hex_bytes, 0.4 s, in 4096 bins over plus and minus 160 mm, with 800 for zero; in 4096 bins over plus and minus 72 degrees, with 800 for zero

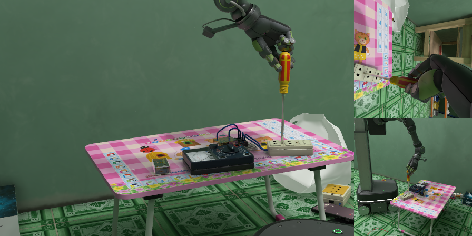R 236 253 1394, 38 83 -41, 62 10 78, 16, tips 16 36 112, 25 66 113, 2 69 115, -12 46 59, -26 43 54. Camera 766, -1 26 97, 100 5 0

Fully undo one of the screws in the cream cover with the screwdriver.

8147D37F784C8098B3FC5800800800800800800800800800800800800800800800
